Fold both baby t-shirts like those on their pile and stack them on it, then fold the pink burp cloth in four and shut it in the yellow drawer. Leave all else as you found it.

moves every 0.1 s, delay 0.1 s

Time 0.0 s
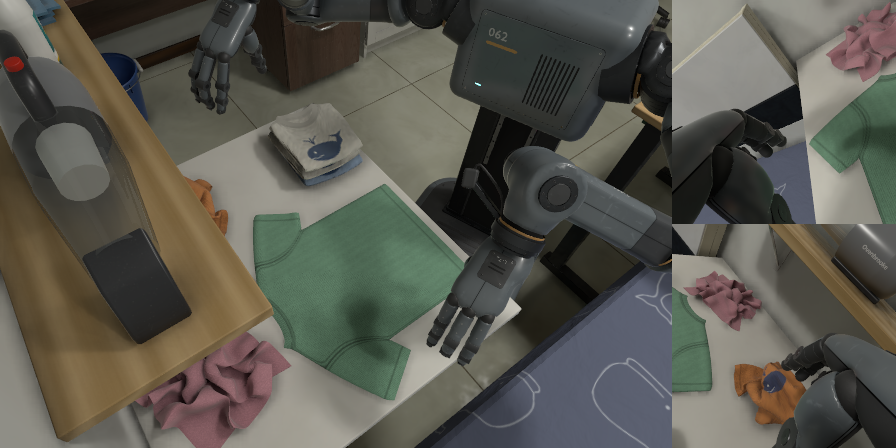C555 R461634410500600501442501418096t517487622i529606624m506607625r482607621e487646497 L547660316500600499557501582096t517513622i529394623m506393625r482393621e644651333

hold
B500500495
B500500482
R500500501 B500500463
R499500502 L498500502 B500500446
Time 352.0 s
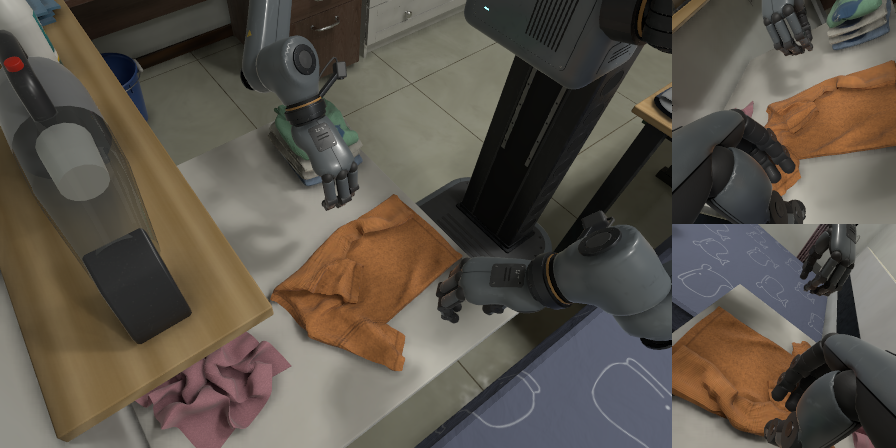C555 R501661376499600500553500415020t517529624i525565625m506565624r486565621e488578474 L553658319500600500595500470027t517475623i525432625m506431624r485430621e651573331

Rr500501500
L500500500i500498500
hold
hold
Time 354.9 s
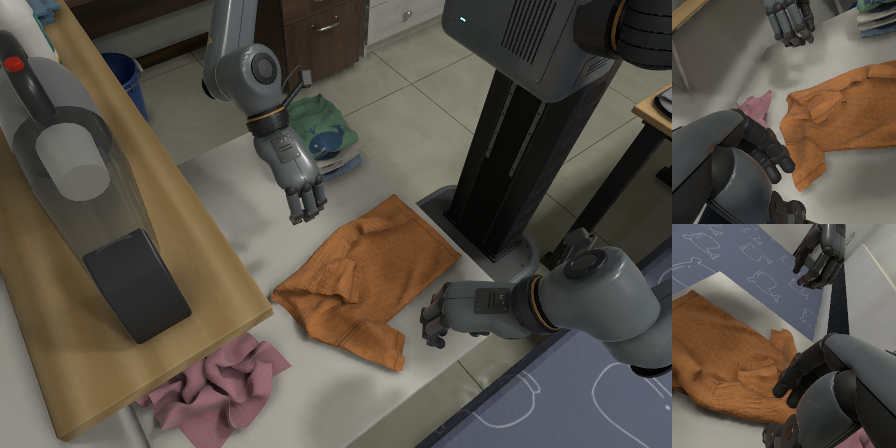C555 R488660367499600500553500415026t517526624i525568625m506568624r485568621e476577466 L545657310500600500597500475028t517475623i526431625m506431624r485431621e643573324

R501518500e500519500 L501518501e500519500
R500521500e500521500 L500521500e500521500
R500519500e500519500 L500519500e500520500
R500511500e500512500 L500511500e501513500
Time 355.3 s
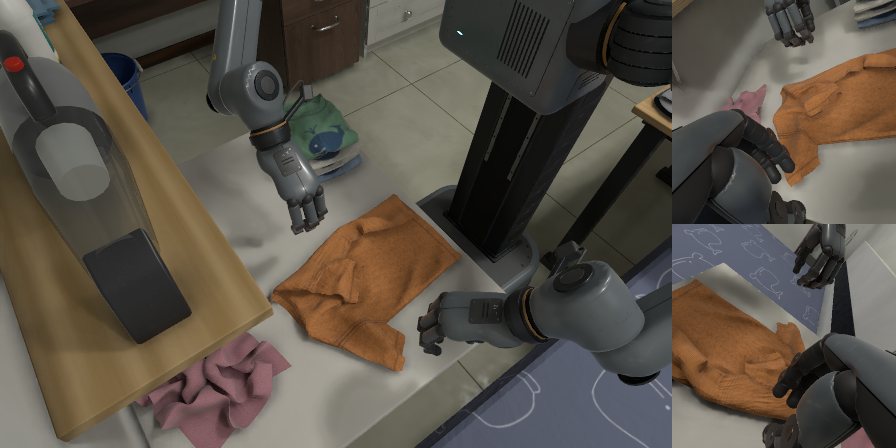C555 R488667367499600500553500415026t517526624i525568625m506568624r485568621e476584466 L545664310500600500597500475028t517475623i526431625m506431624r485431621e643580324

hold
hold
hold
hold
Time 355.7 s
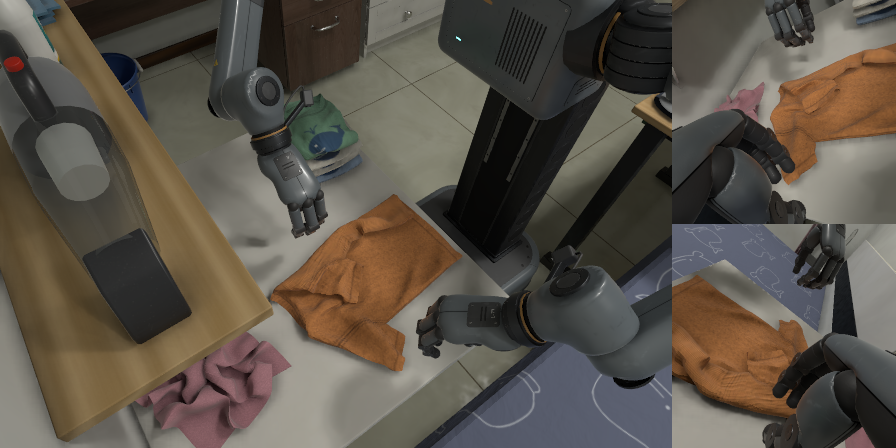C555 R488669367499600500553500415026t517526624i525568625m506568624r485568621e476587466 L545667310500600500597500475028t517475623i526431625m506431624r485431621e643583324

R501501492t500497500i500503500m500503500r500503500 L503499503
R504501484501499500500 L508497506
R505501480t500492500i501508500m500508500r499507500 L510496508
R505501479500499500500t500498500i500502500m500502500r500502500 L510496508
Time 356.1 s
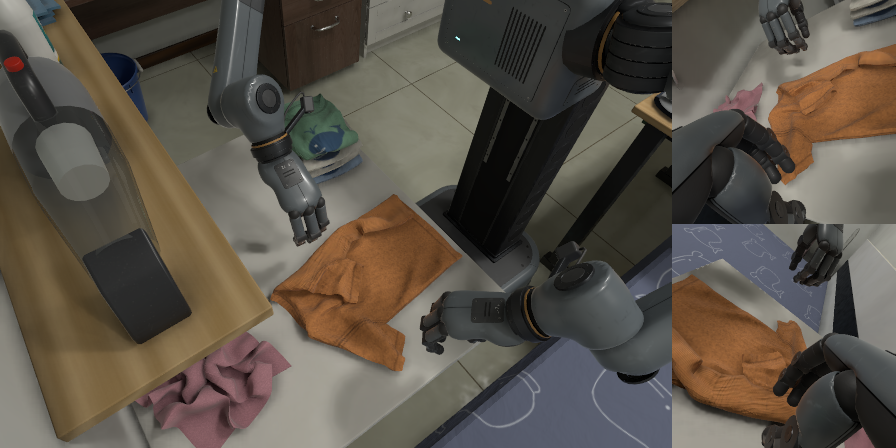C555 R489670363499600501554501416032t517523624i526571625m506571624r485571621e477588463 L547666311500600500597500475028t517475623i526431625m506431624r485431621e645583325

R505502479500498500500t500494500i501506500m500506500r499506500 L510496508
R505503480501498501500t500498500i500502500m500502500r500502500 L510496509
R504503480t500493500i501507500m500507500r499507500 L511496508
R504504479500499501500t500498500i500501500m500501500r500501500 L511496508
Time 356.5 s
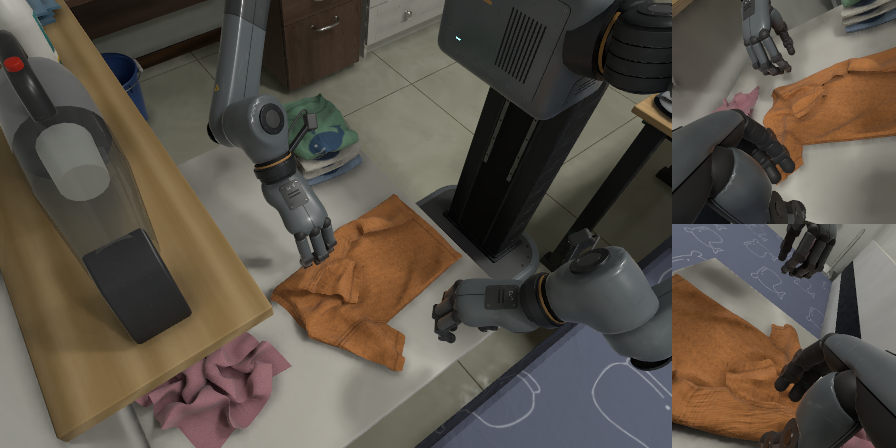C555 R491671354499600502555502417043t517518624i526576625m506577624r485577621e479590454 L551665315500600500597500475028t517475623i526431625m506431624r485431621e650583329

R505505480500499500500t500493500i501506500m500506500r499506500 L510496508
R505506481500499500500t500498500i500502500m500501500r500502500 L510496508
R504506483500499500500t500493500i501507500m500507500r499507500 L509496508
R503507485t500498500i500502500m500502500r500502500 L509496506e509505508
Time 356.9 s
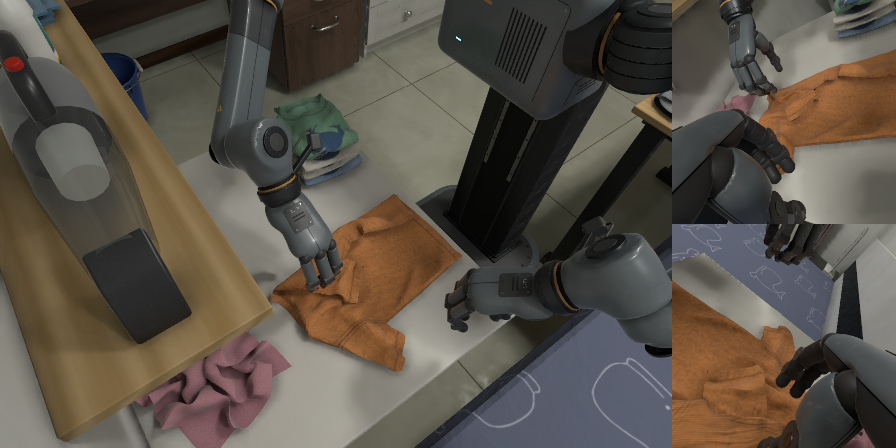C555 R493673346499600502556503418053t517512624i527581625m506581625r484582621e481593445 L555663318500600500597500475028t517475623i526431625m506431624r485431621e656583333

R502507487500499500500t500493500i501506500m500507500r499506500 L508497506
R503508489t500498500i500502500m500502500r500502500 L507497506
R502508491t500493500i501506500m500507500r499507500 L506498505
R501509493500500501500t500491500i501509500m500509500r499509500 L506498504
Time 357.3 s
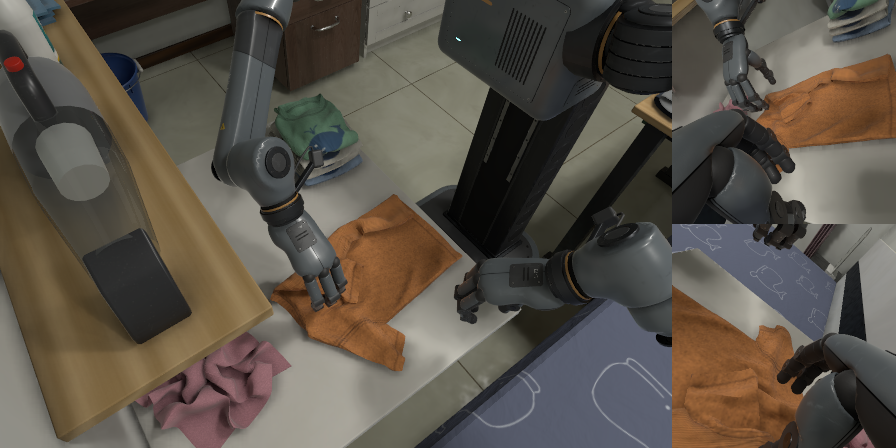C555 R494676340499600503558503418064t516507624i527587625m506587625r484587621e484598439 L559662321500600500597500475028t517475623i526431625m506431624r485431621e660585336

R500509496 L505498504
R500510498 L505498504
R500511498 L504498503
R500512498 L503499502
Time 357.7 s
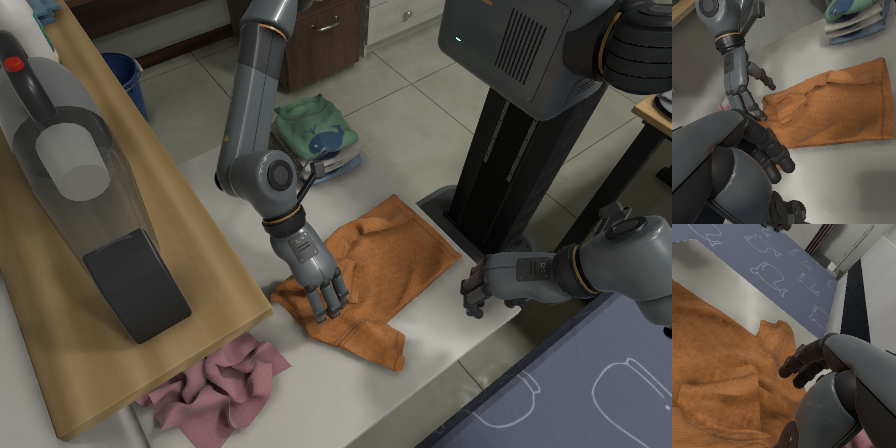C555 R494681338498600503558503418081t516498624i528595625m506596625r483596621e486601436 L561661322500600500597500475028t517475623i526431625m506431624r485431621e662585338

R500514499 L502499502
R500515499 L502499502
R500514500 L502499501
R500512500 L501499501
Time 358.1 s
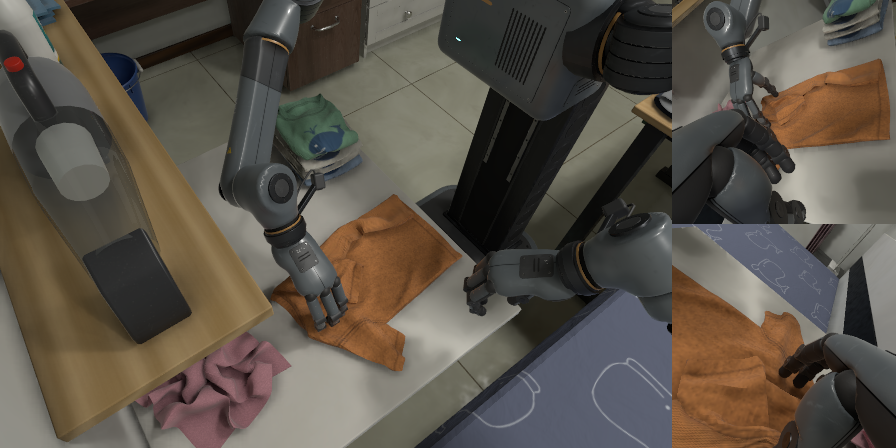C555 R494687337498600503558503418081t516498624i528595625m506596625r483596621e487605435 L562660323500600500597500475028t517475623i526431625m506431624r485431621e663585340

R500507500
L500500501
R500503501
Rt501500500
